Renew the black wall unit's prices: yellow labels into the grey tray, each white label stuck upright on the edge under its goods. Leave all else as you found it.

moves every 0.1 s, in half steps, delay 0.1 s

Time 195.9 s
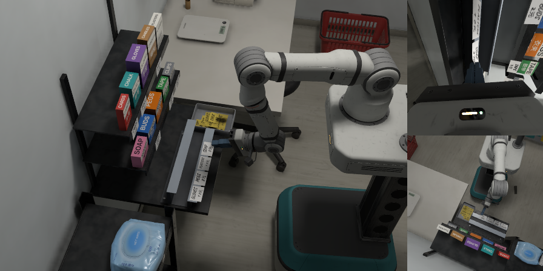C549 R506852545409533523464407494000e534744528

hold
hold
R500492498
R499482496495500503500
R496464491492500510500
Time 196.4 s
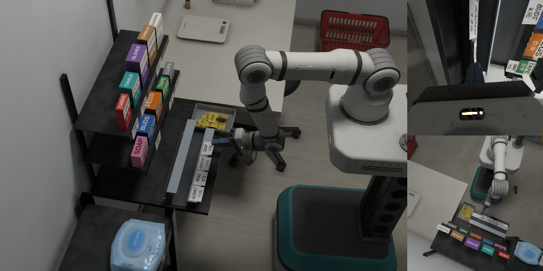C549 R506851545408533523465407494000e534743528

R489448485490500518500
R475434466486500526500
R459426446483500529500
R448426431486500528500
R443434424488500526500
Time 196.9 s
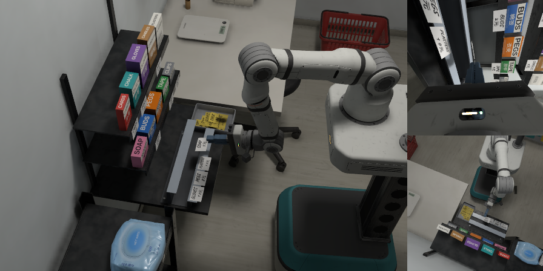C549 R500835536403518519483402506000e537736523

R442442420489500522500
R440448419491502521500
R436450420492502519500
R433452422494500519500
R428454429493498521500
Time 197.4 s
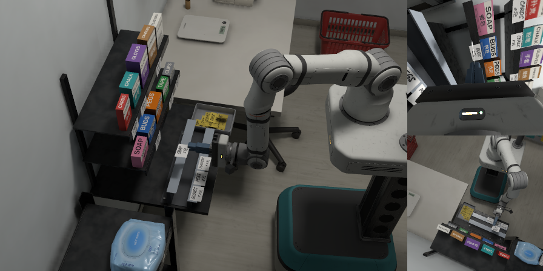C549 R483821515402500520502401515000e544728507

R426460438495498523500
R431472460497498522500
R443484481500500518500
R460496497502500511500
R473506502
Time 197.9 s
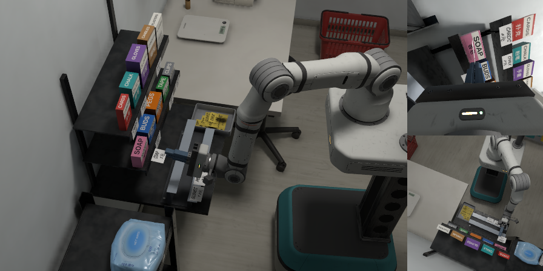C549 R466813504403483520520404517000e544733503

R485514503
R493524503504500499500
R498528502515502497500
R498530500523504497500
R494530501526504495500
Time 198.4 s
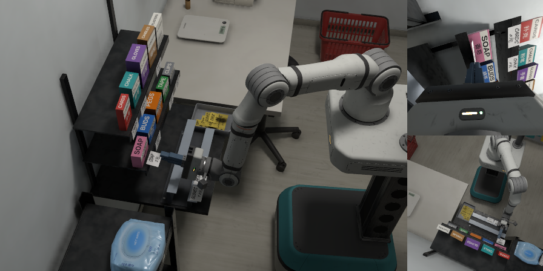C549 R463818504403482519520402510000e542739504

R489528502522504495500
R487520503512502492500
R485510505504500491500
R483502504499500487500
R483498502498500483500
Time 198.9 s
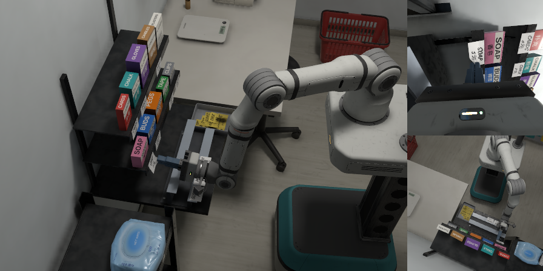C549 R460824505403486519514401497000e540744505

R487498501496500481500
R489496502496500483500
R489496502498500489500
hold
hold
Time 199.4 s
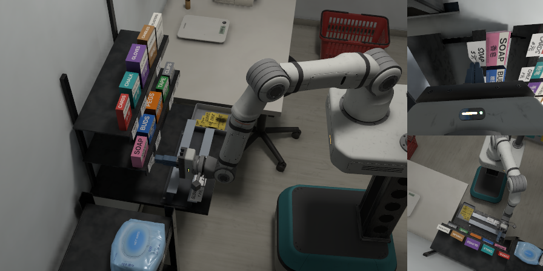C549 R458824505402500519500400500000e542736506

R498498502
R504498499
R506498499
hold
hold
R496498501500500500516
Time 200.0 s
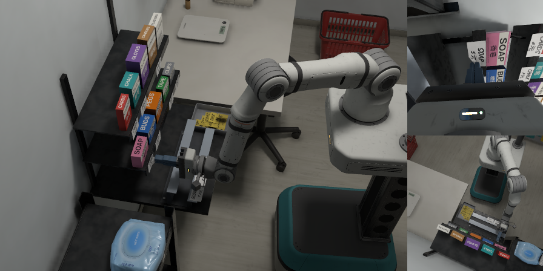C549 R458824505402500519500400500000e542736505

R485496503500500500532
R483498504
hold
hold
hold
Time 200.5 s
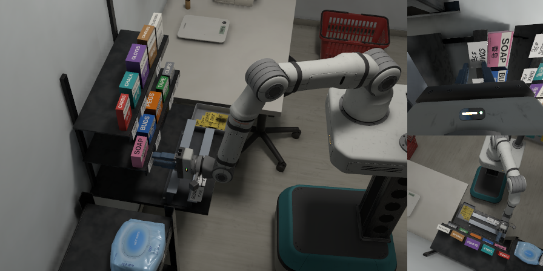C549 R457824506402500519500400500031e541736506

hold
R496496499
R495502495
R492508488
R490508471
R487506456
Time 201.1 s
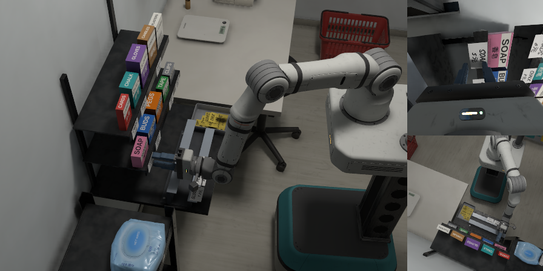C549 R457824505402499520501400500033e541737506

R485502448
R487500446
R507500461
R525500479
R526498495
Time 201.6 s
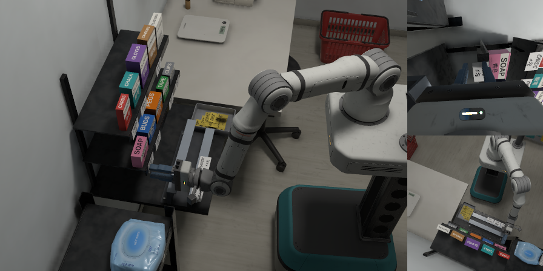C549 R456825493402500519500400500032e544740499

hold
hold
hold
R532502503497500493497
R566506506497500487500
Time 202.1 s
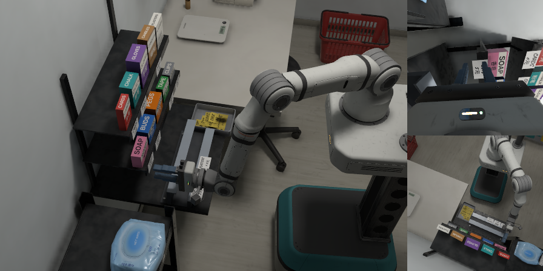C549 R459825493402500519500400500032e545739498

R592512520496500481500
R600518540496500481497
R599526555496500481500
R594528564498500483500
R591530569498502483500
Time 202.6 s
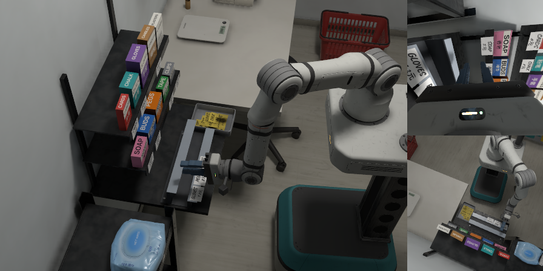C549 R483830502403517518484401503026e548729497

R588532573497502485500
R584534574497500485500
R582540575497500487500
R572550571497502487500
R560560560498502489500
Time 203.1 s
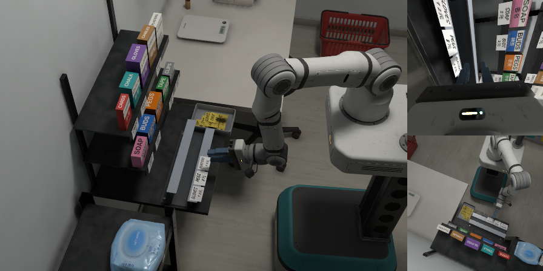C549 R505839521406530518471405506026e545729503

R531556537499500494500
R503546515
R491530502
R494520501
hold
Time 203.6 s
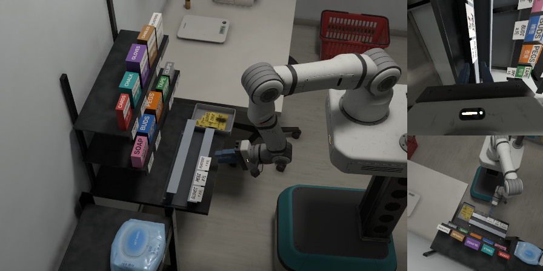C549 R510851528407533518467406506026e539742509

R500504500
hold
hold
hold
R485502503511500498500
R471506504519500496500
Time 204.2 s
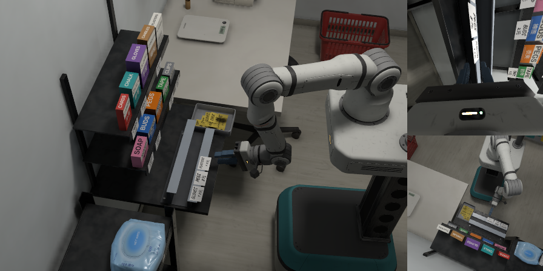C549 R509852528407533518467406506026e539743509

R466508505519500496500
R474506505515500497500
R487502503509500498500
hold
hold
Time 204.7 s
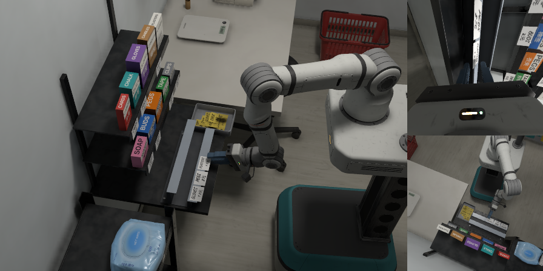C549 R503853529408533523465407493026e539743510

R500500500500500500474
hold
hold
hold
hold
hold
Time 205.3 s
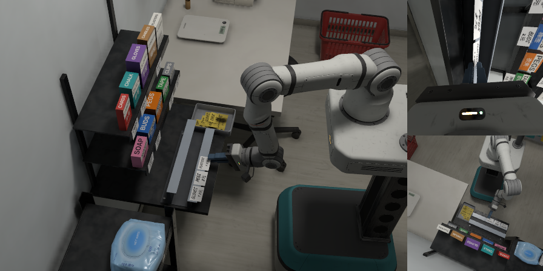C549 R503853529408533523465407493003e539743510

hold
R500500500
R500498500
R500494500
R500490500
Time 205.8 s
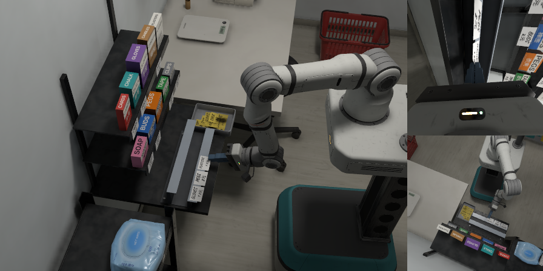C549 R503853529408533522464407493000e539743510

R500490500
R500496500
hold
hold
R500492498498500500500
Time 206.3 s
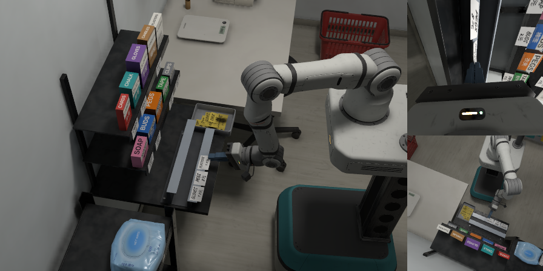C549 R503851529408533523465407493000e539741510

R500482498495500503500
R497460505492500510500
R494440519490500518500
R487420540487500522500
R485412558487500522500
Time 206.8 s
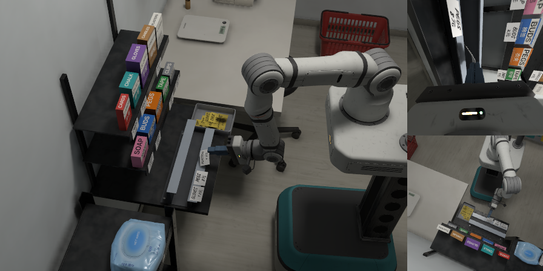C549 R502842531406527520473404499000e539737512

R481408569489500520500
R480410573492500519500
R479414575492502517500
R479418577493502515500
R478420579493500513500
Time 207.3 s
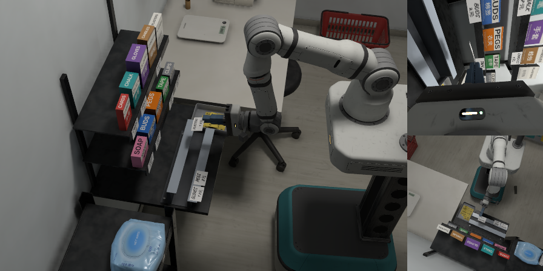C549 R497819549403513519489401508000e540721535

R476420581495500513500
R476420583495500511500
R476422581495500511500
R476422581495500511500
R474424582495500513500
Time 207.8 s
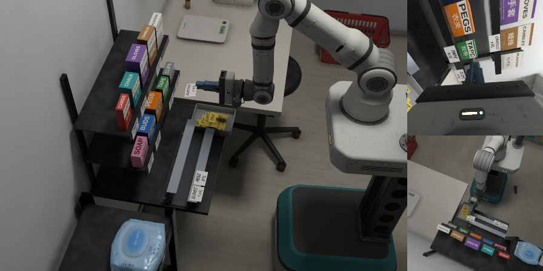C549 R491798571402503519499401513000e550705558

R470424581495500513500
R468426581497500514500
R462428578497500516500
R457434574496500518500
R455452558498500518500
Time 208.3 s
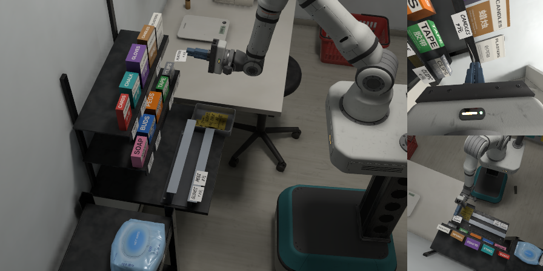C549 R482779591402491519512402517000e561695571

R457470538500500516500
R465490519
R475502509
R487512503502502500500
R494522501506502499500
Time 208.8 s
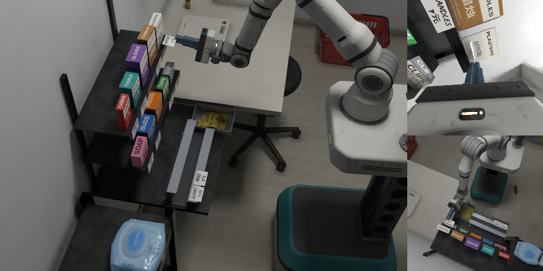C549 R473774599403482519521404517000e560698575

R496530501515502497500
R498530502521504497500
R496530501524504495500
R490528500524504495500
R485520503514502493500
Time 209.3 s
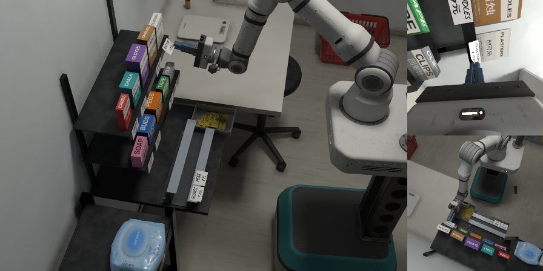C549 R471782599403482519518402501000e556704576

R483510504504502491500
R483502502499500487500
R485500503496500483500
R487498503496500481500
R489496504496500483500
